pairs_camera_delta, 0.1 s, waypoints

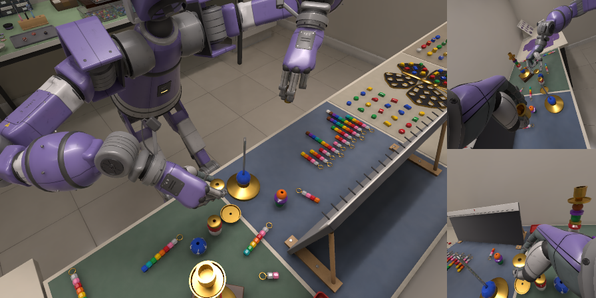R -16 83 609, 57 14 81, 63 56 -54, 17, tips 15 24 124, 15 68 125, 7 45 63, -10 42 57. L 156 -137 636, 3 67 74, 36 -70 62, 22, tips 13 -28 124, 24 -64 125, 6 -64 125, -11 -43 56. Base. Camera 666, -3 -68 -74

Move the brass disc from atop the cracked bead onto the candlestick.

R: position x=+32 y=-71 z=-2 rotation rx=-0.2 ry=-1.8 rz=-2.2 grip=-14 thumb thumb_x=+1 thumb_y=+11 thumb_z=-2 index index_x=+1 index_y=-10 index_z=-2 middle middle_x=+0 middle_y=+0 middle_z=+1 ring ring_x=+0 ring_y=+1 ring_z=-1 | L: position x=+0 y=+0 z=-1 rotation rx=-0.3 ry=-0.6 rz=-0.3 grip=-15 thumb thumb_x=+1 thumb_y=-9 thumb_z=-2 index index_x=-1 index_y=+4 index_z=-1 middle middle_x=+1 middle_y=+4 middle_z=-1 ring ring_x=+0 ring_y=+0 ring_z=+0 | base forward=+0 left=+0 turn_left=+0.0
